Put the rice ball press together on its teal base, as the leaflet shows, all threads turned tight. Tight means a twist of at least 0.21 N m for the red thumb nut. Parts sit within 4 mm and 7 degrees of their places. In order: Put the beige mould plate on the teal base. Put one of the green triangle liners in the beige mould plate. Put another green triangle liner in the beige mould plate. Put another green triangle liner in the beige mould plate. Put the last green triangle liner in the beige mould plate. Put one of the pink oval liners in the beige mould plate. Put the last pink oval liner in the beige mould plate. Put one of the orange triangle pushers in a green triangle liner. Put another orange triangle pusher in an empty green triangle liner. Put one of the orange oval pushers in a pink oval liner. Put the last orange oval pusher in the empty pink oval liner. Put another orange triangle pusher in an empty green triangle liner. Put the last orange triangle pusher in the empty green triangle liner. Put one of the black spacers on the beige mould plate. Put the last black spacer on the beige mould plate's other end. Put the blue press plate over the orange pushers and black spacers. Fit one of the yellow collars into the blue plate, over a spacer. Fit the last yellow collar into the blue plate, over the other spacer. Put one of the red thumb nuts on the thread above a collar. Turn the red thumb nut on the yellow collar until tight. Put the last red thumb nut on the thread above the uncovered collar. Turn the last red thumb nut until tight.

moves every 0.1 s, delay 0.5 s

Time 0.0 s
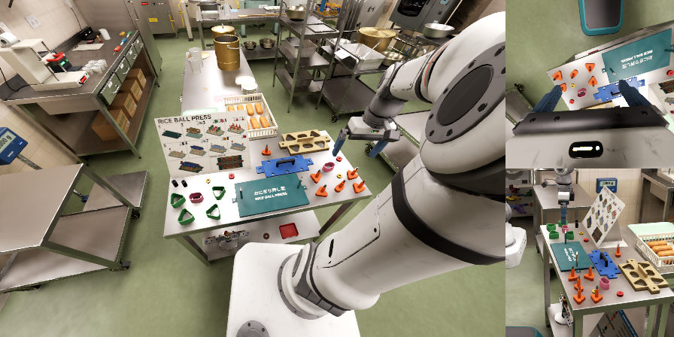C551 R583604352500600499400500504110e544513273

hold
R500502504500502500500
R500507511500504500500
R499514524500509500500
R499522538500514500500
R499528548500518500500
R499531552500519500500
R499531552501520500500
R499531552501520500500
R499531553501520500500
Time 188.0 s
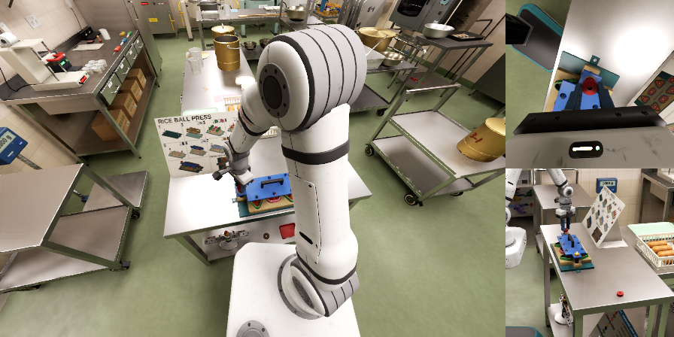C551 R488657353500600499442500581029e518523307

R501501499499552500500
R501501499499534499500
hold
R501501499500503500500
hold
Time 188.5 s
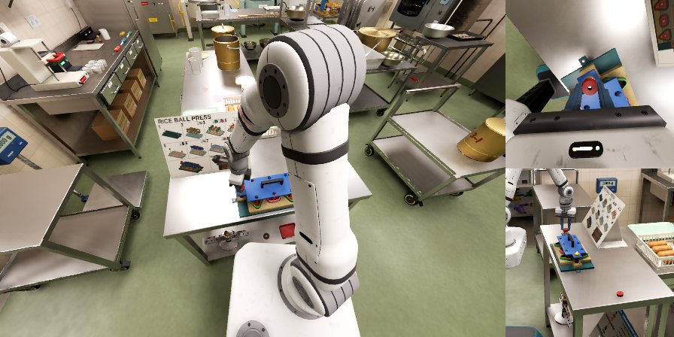C551 R488658353500600499531501595029e518523307

hold
hold
R501501499499500499512
hold
hold
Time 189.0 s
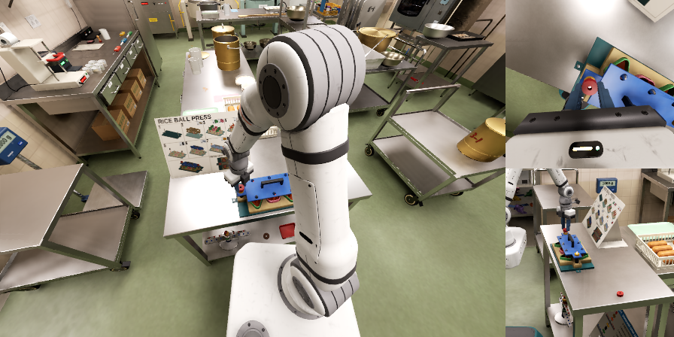C551 R488658353500600500572501569029e518523307

R501500499500500500500
hold
hold
R500500500500488500500
R500500500500465500500
R500500500500447500500
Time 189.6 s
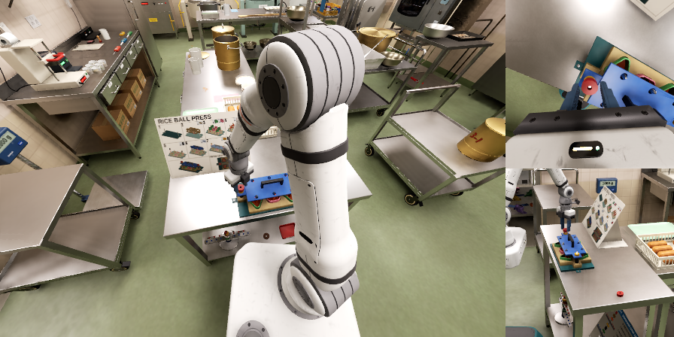C551 R488658353500600499572501569041e517523307

R500500500500440500500
R500500500500440500500
R500500500500439501500
R500500500500439501500
R500500500500439500500
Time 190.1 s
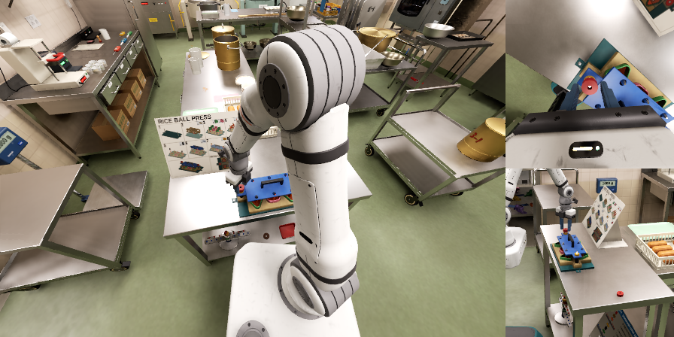C551 R489658353500600499540501592041e517523307

R500500500501440500500
R500500500500439500500
R500499499500439500500
R500499500500439500500
R500500500500440500500
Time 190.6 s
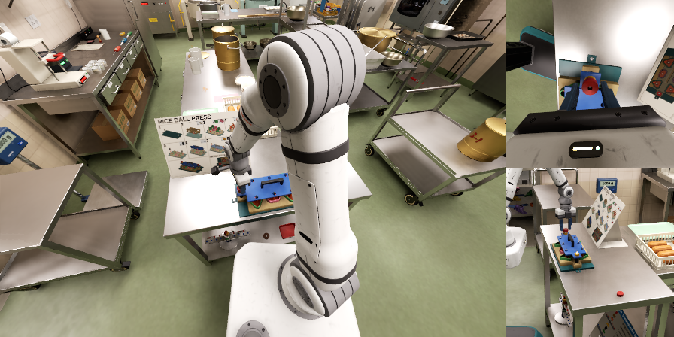C551 R488658353500600499441501581041e517523307

R500500500500440500500
R500500500500439500500
R500500500500439500500
R500500500500439500500
R500500500500439500500
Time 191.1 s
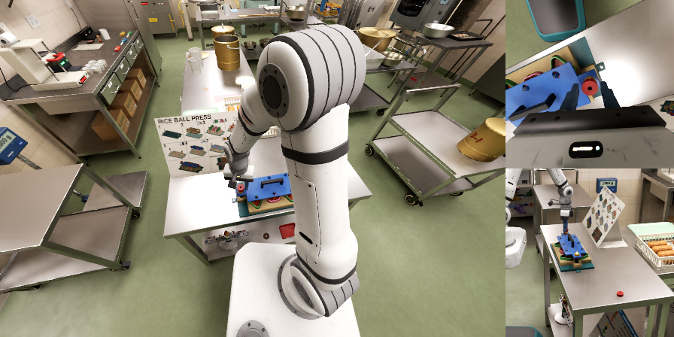C551 R488658353500600499401500490041e517523307

R500500500500439500500
R500500499500439501500
R500500500500440501500
R500499500501440500500
R500499500501439500500
